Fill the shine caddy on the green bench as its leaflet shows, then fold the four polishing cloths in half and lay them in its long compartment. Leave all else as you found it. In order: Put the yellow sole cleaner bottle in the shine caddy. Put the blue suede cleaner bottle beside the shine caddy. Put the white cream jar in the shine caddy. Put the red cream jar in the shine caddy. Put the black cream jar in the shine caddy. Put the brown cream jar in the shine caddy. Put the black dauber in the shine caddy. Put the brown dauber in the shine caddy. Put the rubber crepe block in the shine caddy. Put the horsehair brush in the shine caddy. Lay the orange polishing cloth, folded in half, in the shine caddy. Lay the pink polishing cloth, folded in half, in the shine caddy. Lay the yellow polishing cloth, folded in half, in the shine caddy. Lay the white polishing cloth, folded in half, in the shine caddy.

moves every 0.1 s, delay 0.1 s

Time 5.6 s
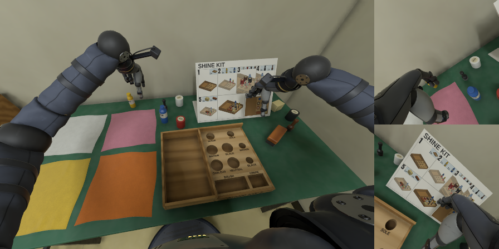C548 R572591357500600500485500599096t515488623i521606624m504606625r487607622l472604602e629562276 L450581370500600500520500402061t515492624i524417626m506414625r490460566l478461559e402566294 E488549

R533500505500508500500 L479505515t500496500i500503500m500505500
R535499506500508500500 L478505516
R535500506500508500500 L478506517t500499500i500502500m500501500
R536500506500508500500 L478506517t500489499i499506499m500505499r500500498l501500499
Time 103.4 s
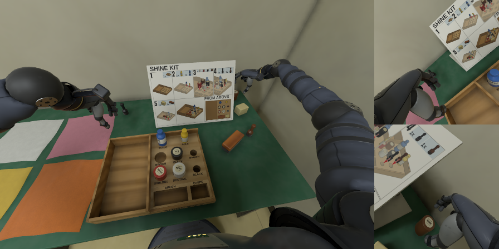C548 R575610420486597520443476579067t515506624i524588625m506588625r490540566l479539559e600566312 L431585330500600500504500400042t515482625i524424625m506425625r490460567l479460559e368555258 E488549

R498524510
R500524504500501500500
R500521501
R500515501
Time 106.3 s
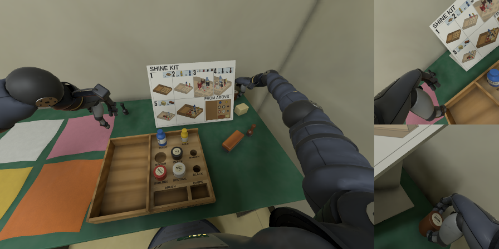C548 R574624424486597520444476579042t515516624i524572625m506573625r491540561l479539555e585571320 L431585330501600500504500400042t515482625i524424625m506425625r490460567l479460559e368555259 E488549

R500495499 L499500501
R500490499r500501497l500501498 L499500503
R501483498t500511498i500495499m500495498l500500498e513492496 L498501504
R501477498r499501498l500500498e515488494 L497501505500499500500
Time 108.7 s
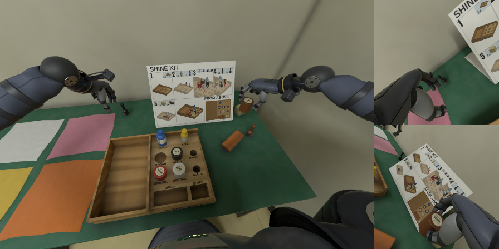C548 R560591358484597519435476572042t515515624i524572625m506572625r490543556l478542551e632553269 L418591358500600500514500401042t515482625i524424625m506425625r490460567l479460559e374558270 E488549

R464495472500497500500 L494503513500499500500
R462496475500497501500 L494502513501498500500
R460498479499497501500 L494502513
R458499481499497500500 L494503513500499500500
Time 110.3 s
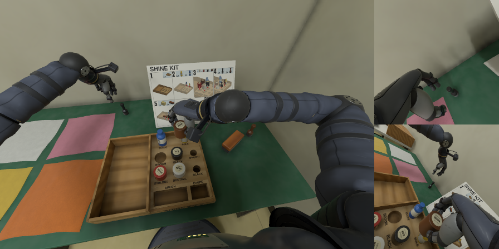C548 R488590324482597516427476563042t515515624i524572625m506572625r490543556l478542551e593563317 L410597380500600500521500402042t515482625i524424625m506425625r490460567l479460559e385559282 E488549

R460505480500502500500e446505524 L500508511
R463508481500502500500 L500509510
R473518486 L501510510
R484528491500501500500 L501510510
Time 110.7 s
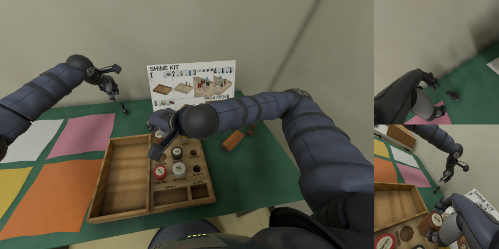C548 R473594316483597517428476565042t515515624i524572625m506572625r490543556l478542551e573567325 L410601385500600500521500402042t515482625i524424625m506425625r490460567l479460559e389561285 E488549

R494534497 L502509509
R499533499 L502507508
R501529499e505517494 L501506506
R501524499e505512495 L500505505
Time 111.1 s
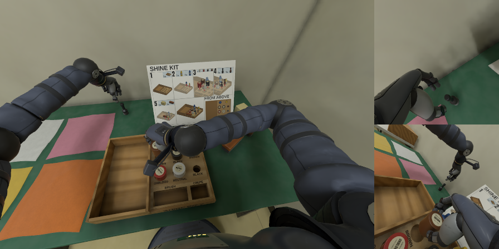C548 R471608315483597517429476566042t515515624i524572625m506572625r490543556l478542551e571576323 L410605388500600500521500402042t515482625i524424625m506425625r490460567l479460559e392562287 E488549

R500518500e504510496 L500504504
R500513500e502508497 L501503503
R500507500e501504498
Re501500500
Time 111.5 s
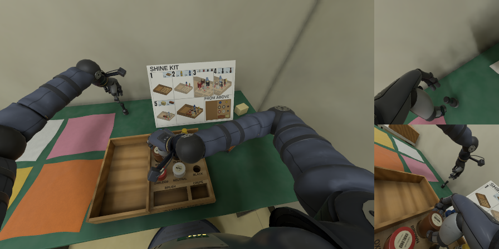C548 R471614315483597517429476566042t515515624i524572625m506572625r490543556l478542551e572579322 L411606390500600500520500402042t515482625i524424625m506425625r490460567l479460559e393563288 E488549

Rm501494499
hold
hold
hold
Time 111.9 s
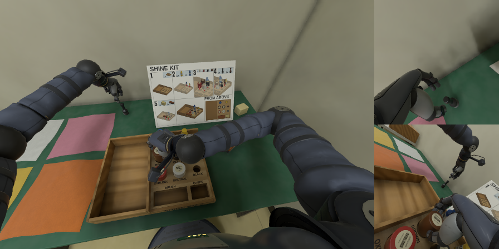C548 R471614315483597517429476566042t515515624i524572626m507573625r490543556l478542551e572579322 L411606390500600500521500402042t515482625i524424625m506425625r490460567l479460559e393563288 E488549

hold
R500500500
R500501500
R500502500
R500503500
R500503500
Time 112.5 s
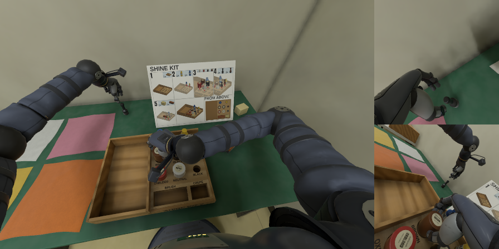C548 R471615316483597517429476566042t515515624i524572626m507573625r490543556l478542551e572580322 L411606390500600500521500402042t515482625i524424625m506425625r490460567l479460559e393563288 E488549

R500504500
R500504500
R500503500
R500502500
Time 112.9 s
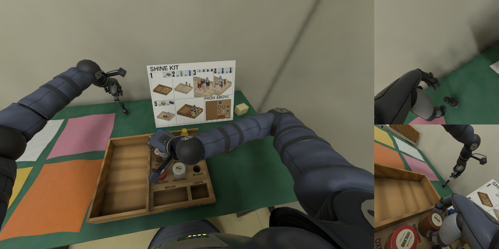C548 R471617316483597517429476566042t515515624i524572626m507573625r490543556l478542551e573581321 L411606390500600500521500402042t515482625i524424625m506425625r490460567l479460559e393563288 E488549

hold
R500501499
hold
hold
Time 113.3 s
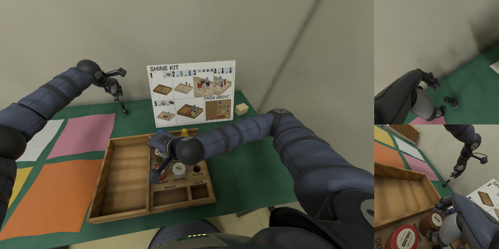C548 R471617316483597517429476566042t515515624i524572626m507573625r490543556l478542551e573581321 L411606390500600500521500402042t515482625i524424625m506425625r490460567l479460559e393563288 E488549

hold
R500501500t502515498i498492498m499493498
R500502500
R501504500
R501505500
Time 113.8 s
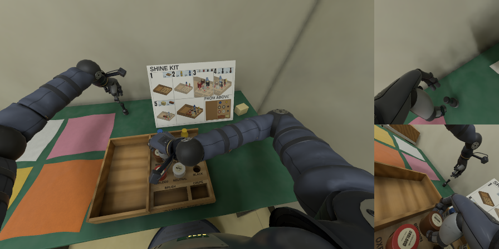C548 R471619316483597517429476566042t516515624i523572625m506572625r490543556l478542551e573582321 L411606390500600500521500402042t515482625i524424625m506425625r490460567l479460559e393563288 E488549

R500506500
R500505500
R500504499
R500503499
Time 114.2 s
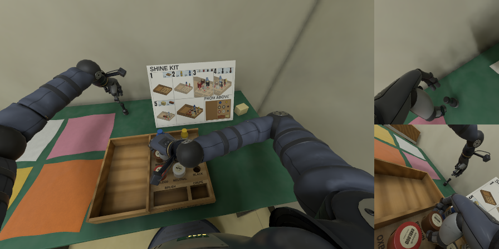C548 R471621316483597517429476566042t516515624i523572625m506572625r490543556l478542551e573583320 L411606390500600500521500402042t515482625i524424625m506425625r490460567l479460559e393563288 E488549

hold
R500500500
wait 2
Rt500508499i500496499m500497499
Rt501500500i500499500m500499500
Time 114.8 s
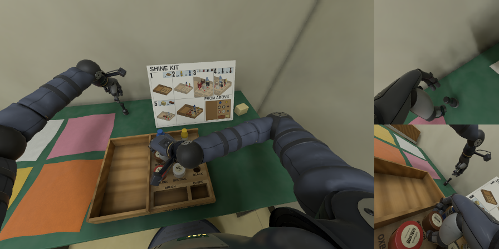C548 R471622315483597517429476566042t516515624i523572625m506572625r490543556l478542551e573584320 L411606390500600500521500402042t515482625i524424625m506425625r490460567l479460559e393563288 E488549

Rt500498500i500501500m500502500
Rt500498500i500503500m500503500
Rt500497500i500504500m500504500
Rt500496500i500508500m500507500r500499502l500499501
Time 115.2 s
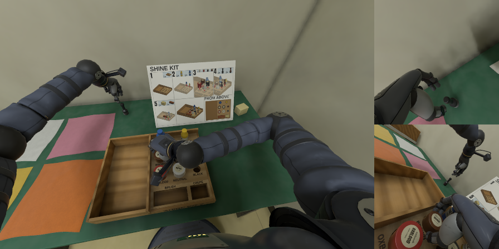C548 R471621316483597517429476566048t516512624i523575625m506575625r490543556l478542551e573584320 L411606390500600500521500402042t515482625i524424625m506425625r490460567l479460559e393563288 E488549

Rt499499500i500506500m500506500r500497503l500498505
Rt499501500r500498506l500499504
Rt499502500r500499504l501498504
Rl501499504
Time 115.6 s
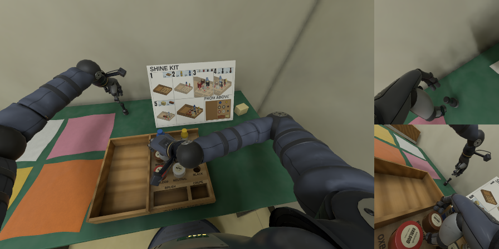C548 R471621316483597517429476566055t515511624i523581625m506581625r490540561l478540555e573584320 L411606390500600500521500402042t515482625i524424625m506425625r490460567l479460559e393563288 E488549

Rt500501500r500500502l501499504
Rr500500502
Rr500500502
Rr500500502
Rr500500502
R500498500r500500502
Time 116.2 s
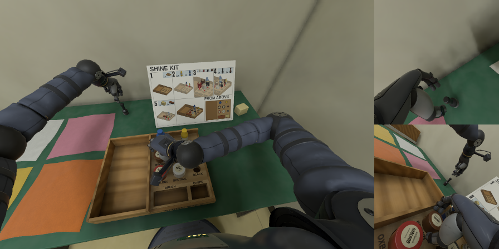C548 R471621316483597517429476566054t515512624i523581625m506581625r490540564l479539559e573584320 L411606390500600500521500402042t515482625i524424625m506425625r490460567l479460559e393563288 E488549

R500493500
R500487500 L500501500
R500482500
R500476499e497484507 L500502500
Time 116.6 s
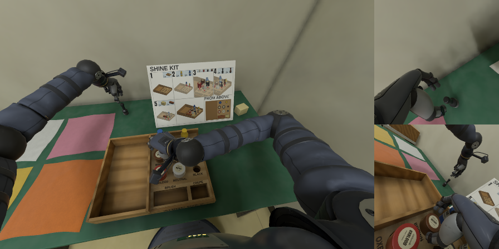C548 R471617316483597517429476566054t515512624i523581625m506581625r490540566l479539559e573581321 L411607390500600500521500402042t515482625i524424625m506425625r490460567l479460559e393563288 E488549

R500471500e496480508 L500502500
R501466500e496479507 L500502499
R502462501e498477507 L500503499
R510466504e509476504 L500503500
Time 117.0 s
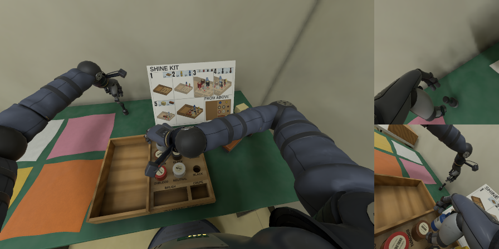C548 R471602316483597517429476566054t515512624i523581625m506581625r490540566l479539559e571572324 L411608390500600500521500402042t515482625i524424625m506425625r490460567l479460559e393563288 E488549

R521476509499499498500e524480498 L500503500
R531485514497499497500 L500503500
R537490517496499497500 L501503500
R539493517497498497500t500505500i500495500m500495500 L500503500
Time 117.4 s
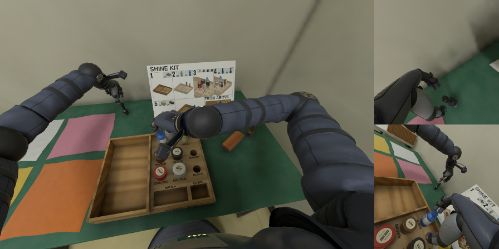C548 R483595321486598513427481566054t515512624i523581625m506581625r490540566l479539559e585565321 L410609390500600500521500402042t515482625i524424625m506425625r490460567l479460559e393564288 E488549

R540493517497498496500 L500503500
R540494518497498496500t500505500i500495500m500495500 L500503500500499500500
R539495518497499497500i500499500m500499500 L500503500
R540497517497501497500t500508499i500497500m500497499r500500498l500501499 L500503500
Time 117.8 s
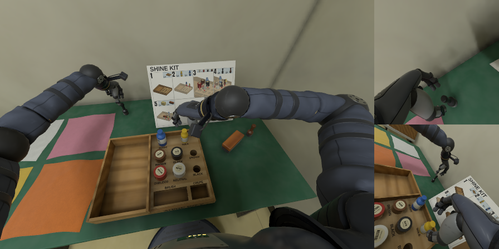C548 R499592327490599509425486564044t515517625i523576625m506576625r490540566l479539559e600562313 L411611390500600500521500402042t515482625i524424625m506425625r490460567l479460559e393564288 E488549

R541499515497503497500t500502500i500499500m500499500r499500500l500500501e534490471 L500503500
R541501514498504498500t500499500r500500501l500500501 L500503499
R541502513498505498500i500501500 L500503499
R542503513498505498500m500501500 L500504500
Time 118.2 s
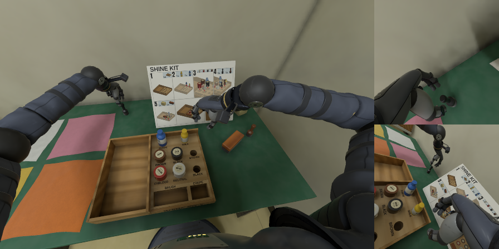C548 R516593334494600506427491568040t515519624i523574625m506575625r490540566l479539560e614558301 L411612390500600500521500402042t515482625i524424625m506425625r490460567l479460559e393565288 E488549

R542503514498505498500 L500504500
R541503514498505498500 L500503500
R541503513498505498500 L500503500
R541503513499505498500 L500503500
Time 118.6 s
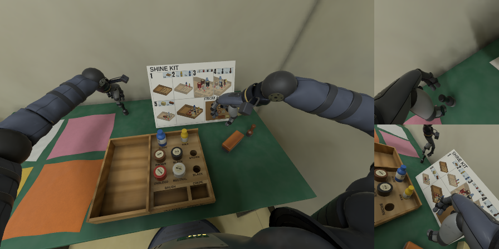C548 R534594339497600503432495573042t515518624i523575625m506576625r490540566l479539560e624556287 L410614390500600500521500402042t515482625i524424625m506425625r490460567l479460559e393566288 E488549

R542503513499505498500 L500503500
R541504513498505499500 L500503500
R541505513498506499500 L500503500
R541508512499506499500 L500503500
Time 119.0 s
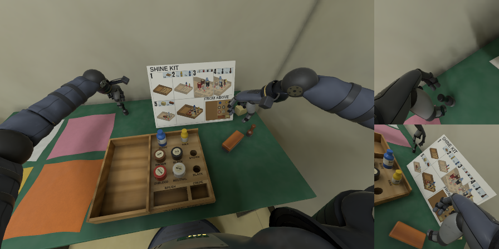C548 R552595345499600501438498579042t515518624i523575625m506576625r490540566l479539560e630554276 L411615390500600500521500402042t515482625i524424625m506425625r490460567l479460559e394567288 E488549

R540512511500505499500 L500503500
R537514510500505499500 L500503500
R532514508500505499500 L500503500
R525514506500504500500 L500503500
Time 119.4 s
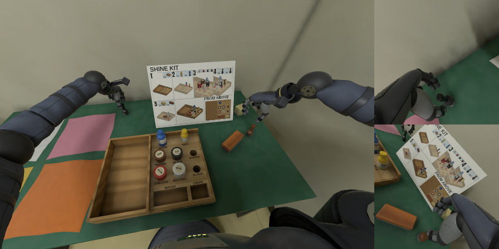C548 R571601350500600500445500584042t515518624i523575625m506576625r490540566l479539560e633552266 L410617390500600500521500402042t515482625i524424625m506425625r490460567l479460559e394567288 E488549

R516515503 L500502499
R509514502500501500500 L500501499
R505511501
R502507501 L500501500
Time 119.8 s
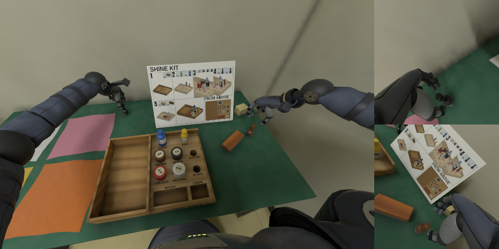C548 R576607351500600500447499585042t515518624i523575625m506576625r490540566l479539560e633552264 L411617390500600500521500402042t515482625i524424625m506425625r490460567l479460559e394568288 E488549

R500504500
hold
hold
hold
Lt500494499i500504500m500505500
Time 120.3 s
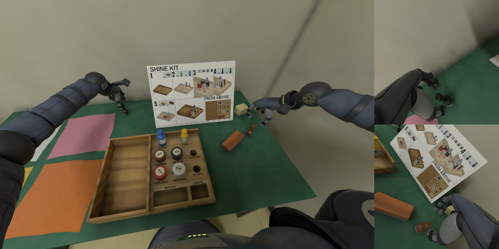C548 R576608351500600500447500585042t515518624i523575625m506576625r490540566l479539560e633552264 L411617390500600500521500402042t515482625i524424625m506425625r490460567l479460559e394568288 E488549

hold
Lt500494500i500504500m500505500
Li500504500m500505500
Lt500497500i500504500m500505500
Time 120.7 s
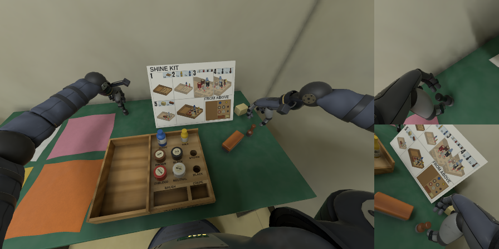C548 R576608351500600500447500585042t515518624i523575625m506576625r490540566l479539560e633552265 L411617390500600500521500402030t515476624i524429625m506431625r490460567l479460559e394568288 E488549

Lt500496500i500504500m500505500
Lt500496500i500504500m500505500
Lt500496500i500504500m500505500
Lt500496500i500504500m500505500
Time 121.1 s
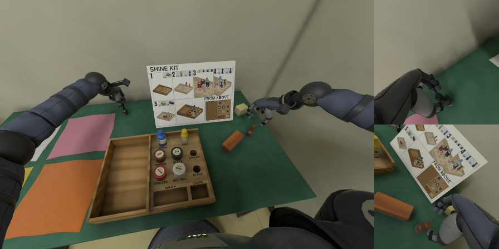C548 R576608351500600500447500585042t515518624i523575625m506576625r490540566l479539560e633552264 L411617390500600500521500402020t515472624i524435625m506437625r490460567l479460559e394568288 E488549

Lt500496500i500504500m500505500
Lt500496500i500504500m500505500
Lt500495500i500504500m500505500
Lt500501500i500505500m500499500
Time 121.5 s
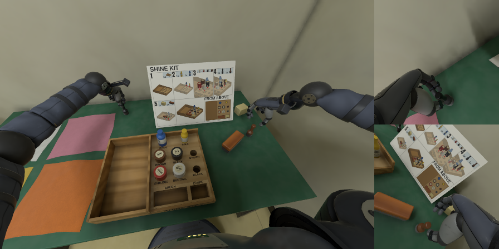C548 R576608351500600500447500585042t515518624i523575625m506576625r490540566l479539560e633552265 L411617390500600500521500402013t515469625i524439625m507442626r490460567l479460559e394568288 E488549

Li500505500m500499499
Lt500498499i500501500m500502499
Lt501491498i499500499m500505499r500500499
Lt501489498i499500499r500500497l500500498
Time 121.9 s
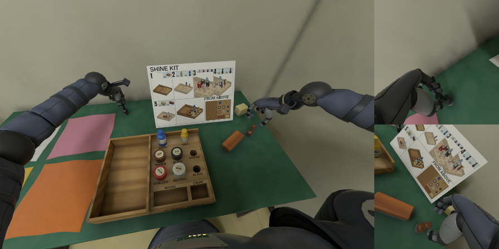C548 R576608351500600500447500585042t515518624i523575625m506576625r490540566l479539560e633552264 L411617390500600500521500402012t515469625i524441625m507442626r490460566l479460559e394568288 E488549

Lt501491498i499502499
Lt500493498m499505498r500500497l501500497
Lr500500497
Lr500500497l501499498
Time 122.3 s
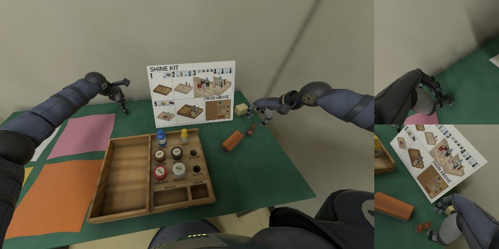C548 R576608351500600500447500585042t515518624i523575625m506576625r490540566l479539560e633552265 L411617390500600500521500402011t516467624i524440625m506442626r490460563l479460557e394568288 E488549

Lr500500497l500500498
hold
L500497500r500499498l500499498
L500493499
L500487499
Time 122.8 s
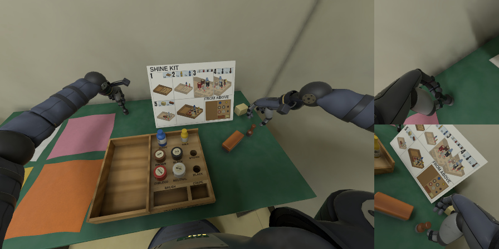C548 R576608351500600500447500585042t515518624i523575625m506576625r490540566l479539560e633552264 L411616390500600500521500402011t516467624i524441625m506442626r490459559l479459553e394567288 E488549

L500482498
L500477497
L501473494500501501500e493484498
L503473486500503501500
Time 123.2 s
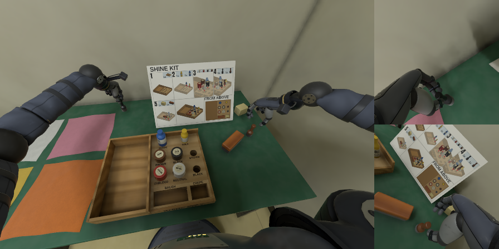C548 R576608351500600500447500585042t515518624i523575625m506576625r490540566l479539560e633552264 L411607388500600500521500402011t516467624i524441625m506442626r490459559l479459553e392563287 E488549

L506477476500506500500
R500499499 L508482467500509499500
L510485461499511499500t499492498i500504499m500506497r500499499
L511487459499511500500l500500499
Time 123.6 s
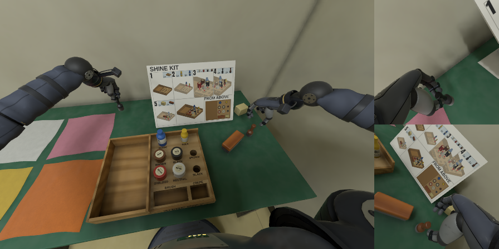C548 R576608351500600500447500585042t515518624i523575625m506576625r490540566l479539560e633552264 L414598375500600500509500400010t515467624i524441625m506442626r490459559l479459553e382560278 E488549

L512489459500511500500t499491498r500499498
L512490459500512500500l500500498
L513490459499513500500i499503499r499499498e483495476
L516493461499513500500m500506497l500499499e485496477
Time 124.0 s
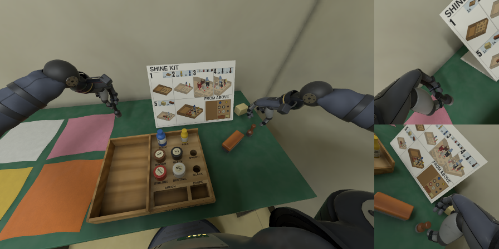C548 R576608351500600500447500585042t515518624i523575625m506576625r490540566l479539560e633552264 L419594358499600501492501400010t515468625i524441625m506443625r490458557l478459551e373559267 E488549

L520496463499514499500e488498480
L523499465499515499500e492499485
L524500466499516500500
L524500467499516500500
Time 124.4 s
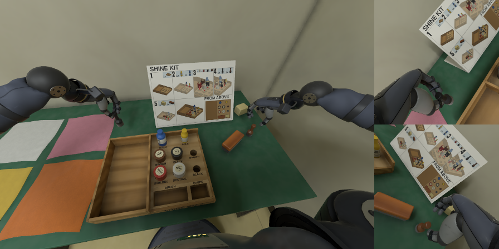C548 R576608351500600500447499585042t515518624i523575625m506576625r490540566l479539560e633552264 L427593344499600501474500404010t515468625i524441625m507443625r490457556l478458551e369559261 E488549

L524500467500515499500
L524500466500515499500t500492498
L524500466499516500500t500491497
L524500467499516500500t500490497
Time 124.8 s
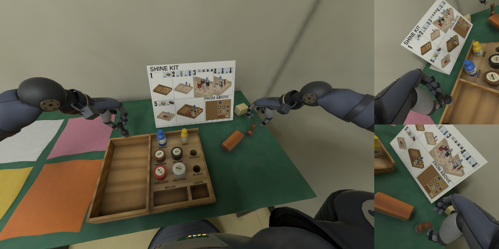C548 R576608351500600500447500585042t515518624i523575625m506576625r490540566l479539560e633552264 L437593330499600501452501412010t515468625i524442625m507443625r490457556l478458551e367559256 E488549

L525500467500515500500
L525500467500515500500t500493499i500502500m499505498e499497497
L525500468499515499500r500500501l501501501
L528500473499514499500t500493498i499502499
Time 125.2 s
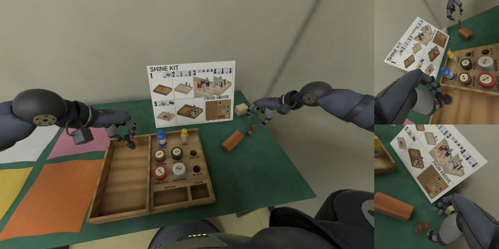C548 R576608351500600500447500585042t515518624i523575625m506576625r490540566l479539560e633552264 L449593314499600501431500427011t515468625i524441626m506443625r490457556l478458551e366559254 E488549

L534501480499512500500r500500502l501501502
L539501488500511500500
L542501493500509500500
L544500495499509500500
